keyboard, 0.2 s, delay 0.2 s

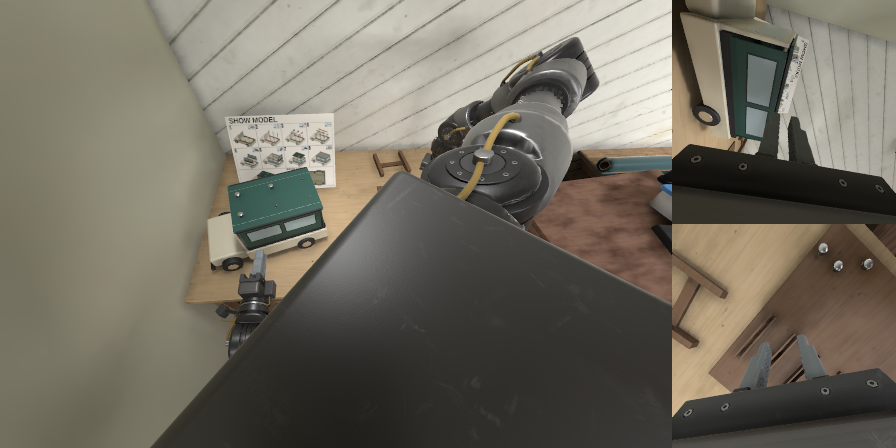R 377 673 636, 15 96 23, 85 -1 -52, 36. L -203 572 261, -7 7 100, -3 -100 6, 13. Base. Head -52 57. Camera 788, 0 84 54, 100 0 0

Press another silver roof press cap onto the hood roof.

R> d46 f13 w9 i1 e2 l1
